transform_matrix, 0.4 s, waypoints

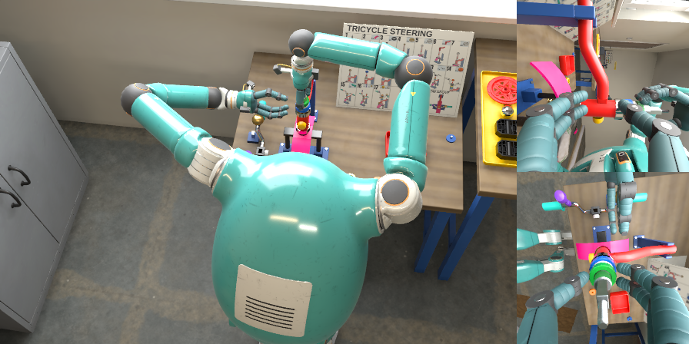R 434 92 312, 0 0 -100, 100 10 0, 38, tips 0 -28 145, 12 27 146, -12 26 146. L 468 164 221, 14 -99 0, 0 0 100, 42, tips 0 30 146, 12 -29 146, -12 -29 146. Base. Camera -630 -194 1704, 48 21 -85, 29 -95 -7
right matrix: -0.096 0.995 0.001 0.434 0.995 0.096 -0.001 0.092 -0.001 0.001 -1.000 0.312; gripper: 0.038; thumb: 0.000 -0.028 0.145; index: 0.012 0.027 0.146; middle: -0.012 0.026 0.146
left matrix: 0.990 -0.003 0.139 0.468 0.139 -0.002 -0.990 0.164 0.004 1.000 -0.002 0.221; gripper: 0.042; thumb: 0.000 0.030 0.146; index: 0.012 -0.029 0.146; middle: -0.012 -0.029 0.146
base: 0.000 0.000 0.000

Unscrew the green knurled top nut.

right matrix: 0.763 0.647 0.006 0.434 0.647 -0.763 0.000 0.091 0.004 0.004 -1.000 0.312; gripper: 0.030; thumb: 0.000 -0.024 0.145; index: 0.012 0.023 0.146; middle: -0.012 0.022 0.146
left matrix: 0.990 -0.004 0.139 0.467 0.139 -0.003 -0.990 0.164 0.004 1.000 -0.002 0.221
base: -0.001 0.000 0.000
